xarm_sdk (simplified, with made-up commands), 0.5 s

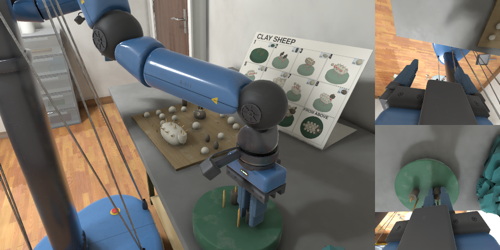R 304 -602 59, 0 0 -100, 17 -99 0, 18. L 177 216 201, -7 0 -100, 0 -100 0, 94. Base. Camera 59 -916 454, 32 82 -47, 92 -38 -4
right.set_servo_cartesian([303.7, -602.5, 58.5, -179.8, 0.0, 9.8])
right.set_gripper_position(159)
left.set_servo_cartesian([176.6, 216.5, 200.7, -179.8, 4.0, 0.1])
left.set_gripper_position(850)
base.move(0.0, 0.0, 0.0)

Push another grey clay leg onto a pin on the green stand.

right.set_servo_cartesian([303.3, -601.7, 55.3, -179.9, 0.0, 9.8])
right.set_gripper_position(295)
left.set_servo_cartesian([177.0, 216.1, 200.7, -179.8, 4.1, 0.1])
